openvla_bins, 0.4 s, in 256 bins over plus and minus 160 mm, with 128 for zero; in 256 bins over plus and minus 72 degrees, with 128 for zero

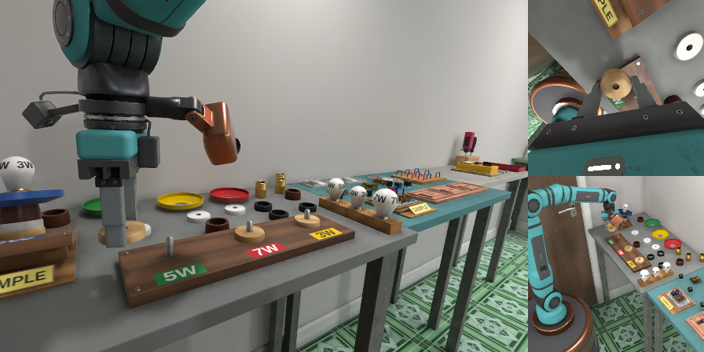R -178 63 333, -6 98 21, -25 -22 94, 53. Camera 978, 5 -98 -21

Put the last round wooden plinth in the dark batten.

150 133 156 128 128 128 108
